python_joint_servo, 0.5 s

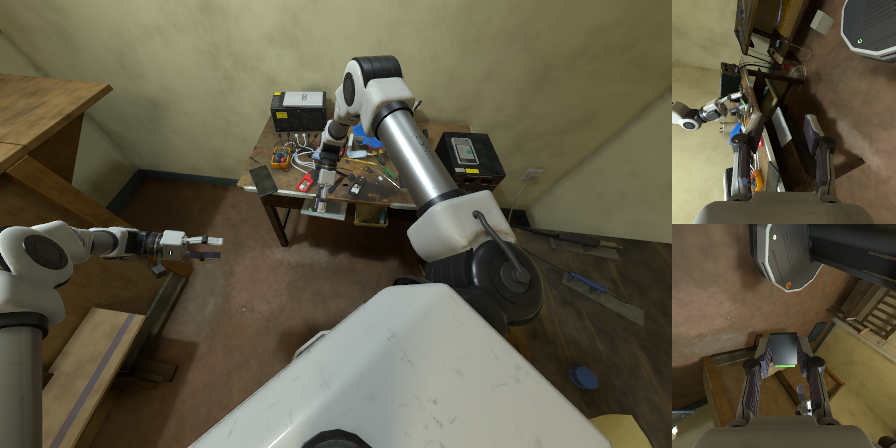R joints 106 18 75 20 -66 -96, 524 -285 102, -39 53 -75, -78 24 58, 33. L joints 97 -2 61 53 -82 -44, 566 63 125, -43 -77 -47, 1 52 -86, 52. Torso joints 690. Camera 113 -43 739, 43 -32 -84, -60 -80 0
right.servo_j([1.855, 0.316, 1.308, 0.357, -1.151, -1.675])
right.gripper.move(0.033)
left.servo_j([1.690, -0.030, 1.061, 0.918, -1.428, -0.773])
left.gripper.move(0.052)
torso.move(0.690)

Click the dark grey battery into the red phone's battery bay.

right.servo_j([1.731, 0.114, 1.213, 0.727, -1.398, -1.528])
right.gripper.move(0.000)
left.servo_j([1.581, -0.023, 0.975, 1.070, -1.603, -1.115])
